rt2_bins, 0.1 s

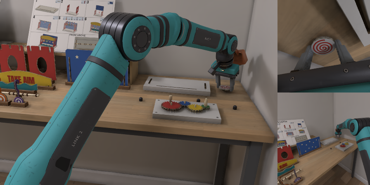R 971 -429 804, 33 -12 -94, 34 94 0, 53. Camera -252 -441 1210, 88 31 -36, 34 -94 2

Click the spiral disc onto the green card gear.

0 114 131 136 128 127 126 153
